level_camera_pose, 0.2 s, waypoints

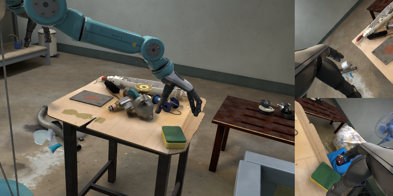R 121 361 773, 0 100 -1, 99 0 12, 96, tips 15 -12 123, 21 106 124, 4 106 125. L -404 243 1052, 0 100 0, -37 0 -93, 96, tips 15 12 123, 21 -106 124, 4 -106 125. Camera 479, 3 39 92, 100 -8 0
R530590443500600499599500512096t500500500i500500500m500500500 L399561513500600500463500407096t500500500i500500500m500500500

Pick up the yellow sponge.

R530595443500600500599500512096 L399566513
